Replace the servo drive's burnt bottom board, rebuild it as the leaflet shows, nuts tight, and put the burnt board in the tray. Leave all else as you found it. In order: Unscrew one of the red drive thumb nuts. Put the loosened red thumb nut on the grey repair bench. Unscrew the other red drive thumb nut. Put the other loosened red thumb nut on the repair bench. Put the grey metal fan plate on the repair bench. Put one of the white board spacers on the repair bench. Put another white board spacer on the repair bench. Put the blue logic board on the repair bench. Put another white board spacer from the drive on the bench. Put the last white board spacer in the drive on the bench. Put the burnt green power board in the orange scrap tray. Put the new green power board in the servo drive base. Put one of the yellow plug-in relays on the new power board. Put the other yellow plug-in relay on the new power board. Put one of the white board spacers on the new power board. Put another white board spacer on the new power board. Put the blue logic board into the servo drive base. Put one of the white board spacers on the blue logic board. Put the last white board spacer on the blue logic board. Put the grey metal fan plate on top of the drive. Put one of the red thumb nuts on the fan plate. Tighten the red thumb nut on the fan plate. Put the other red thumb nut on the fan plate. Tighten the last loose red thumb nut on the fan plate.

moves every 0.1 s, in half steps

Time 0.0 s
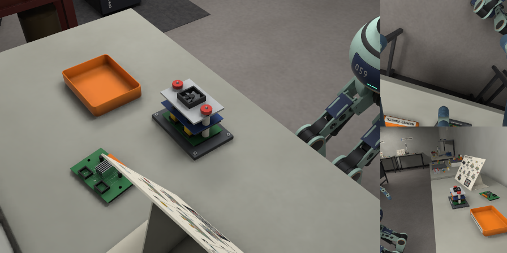C545 R559630554501600500549500413142t500418647i571541647m429541647e633536521

hold
B503500500
B512501500
B524502500
B535502499
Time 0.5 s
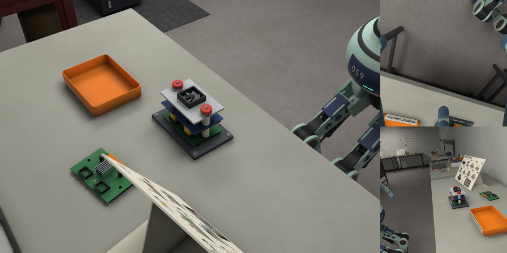C545 R554630550500600500549500413142t500418647i571541647m429541647e629536519

B545503499
B553503499
B559504499
B563504499
B564504499
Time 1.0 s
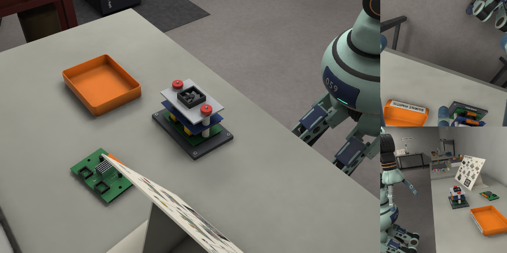C545 R527630533500600500549500413142t500418647i571541647m429541647e604536503

B563504499
B561504500
B557504500
B550503499
B541503499
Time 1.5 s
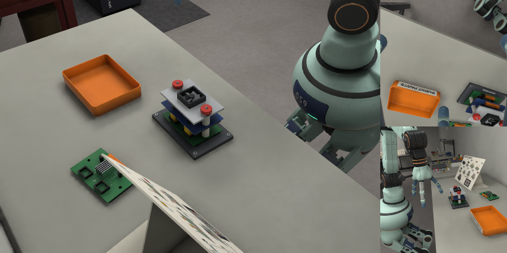C545 R500630517501600500549500413142t500418647i571541647m429541647e577536485

B531502499
B520501500
B508500500
hold
hold
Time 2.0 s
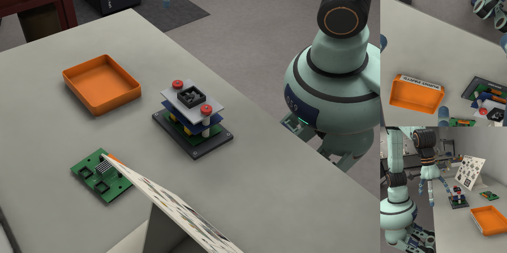C545 R495630514501600500549500413142t500418647i571541647m429541647e568536480

hold
hold
hold
hold
R499498478500524500500t500504500i496498500m504498500
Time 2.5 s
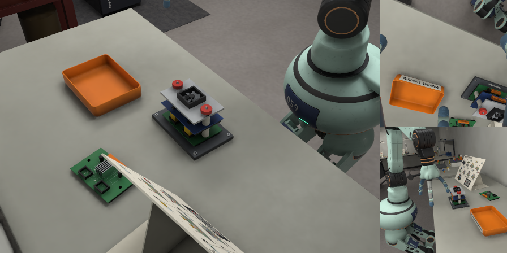C545 R495630513501600500547500412142t500418647i571541647m429541647e569536480

R497496454500552500500t500512500i490494500m510494500
R497496439500576500500i490494500m510494500
R499496436500594500500t500510499i491495499m509495499
R498498437500604500500t500507500i491495500m509495500
R496498441497604501500t500506500i490495500m510495500
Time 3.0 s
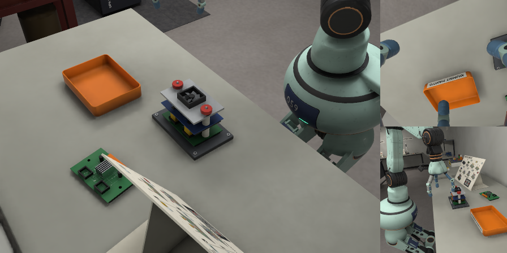C545 R494629496500600501467501406115t500434647i556532647m444532647e573535477

R496498446497604501500t500505500i490494500m510494500
R497498448498604499500t500506500i490494500m510494500
R498500451498604499500t500507500i490494500m510494500
R497500453499606502500t500508500i490494500m510494500
R497500453499606502500t500508500i490494500m510494500
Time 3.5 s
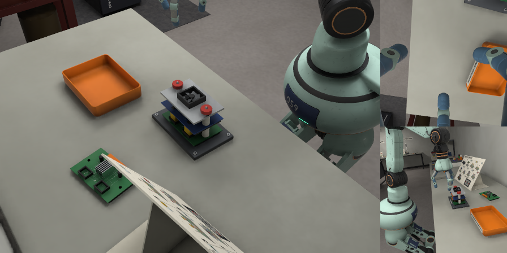C545 R494629482500600501403500476085t500444647i541524647m459524647e574534475

R499500453498604499500t500509500i490494500m510494500
R497502453498604499500t500509500i489494500m511494500
R497504454497604501500t500509500i489494500m511494500
R498504455499604502500t500512500i489494500m511494500
R499502453499604502500t500512500i491495500m509495500
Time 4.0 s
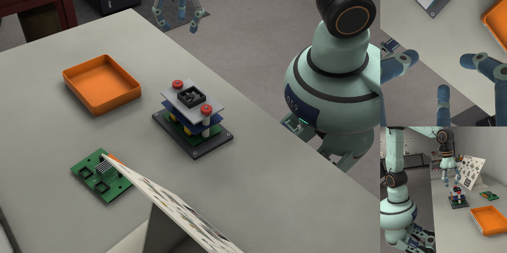C545 R494630470500600501427500568052t500459647i526515647m474515647e574534474

R497504453497604501500t500512500i495497500m505497500
R497506453498604499500t500512500i497498500m503498500
R496508450498604499500t500504499i494497498m506497498
R497510448499602502500t500515494i479488489m521488489
R498514446499602502500t500505499i495497498m505497498
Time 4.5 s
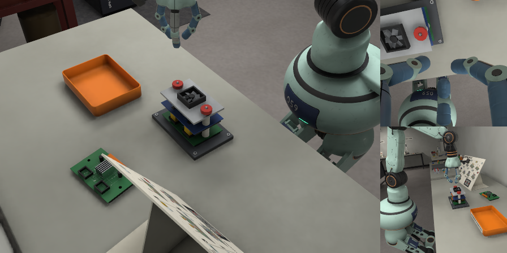C545 R493632456500600501516499599019t500476644i512507642m488507642e572535472

R497520444497602501500t500516495i485491492m515491492
R496530446497598501500t500497503i512506505m488506505
R498542451498592499500
R499544469498562499500
R499542488500534500500
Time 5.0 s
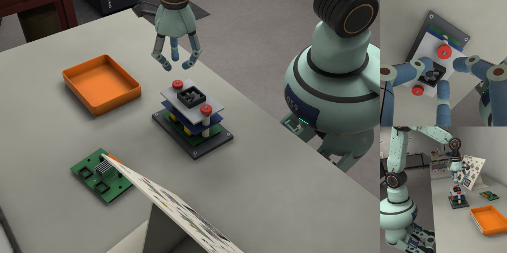C545 R493641444500600500580500561032t500475646i520511646m480511646e566538469

R501524498499514502500
hold
R500500500500500500500
hold
hold
